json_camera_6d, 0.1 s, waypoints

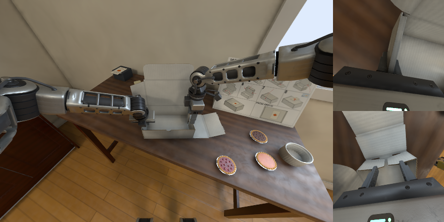R 122 26 547, -1 72 70, 2 70 -72, 59. L -111 64 605, -1 38 92, 100 -1 2, 10. Base. Head 0 46. Camera 496, 0 -70 -71
{"right": {"position": [0.122, 0.026, 0.547], "rotation": [1.000, -0.009, 0.019, 0.020, 0.699, -0.715], "gripper": 0.059}, "left": {"position": [-0.111, 0.064, 0.605], "rotation": [-0.019, -0.923, 0.384, 1.000, -0.014, 0.015], "gripper": 0.010}, "base": [0.000, 0.000, 0.000], "head": [0.000, 0.799]}

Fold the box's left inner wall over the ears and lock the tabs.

{"right": {"position": [0.125, 0.028, 0.549], "rotation": [1.000, -0.012, 0.015, 0.019, 0.688, -0.726], "gripper": 0.060}, "left": {"position": [-0.112, 0.074, 0.617], "rotation": [-0.023, -0.924, 0.382, 1.000, -0.016, 0.019], "gripper": 0.008}, "base": [0.000, 0.000, 0.000], "head": [0.008, 0.795]}
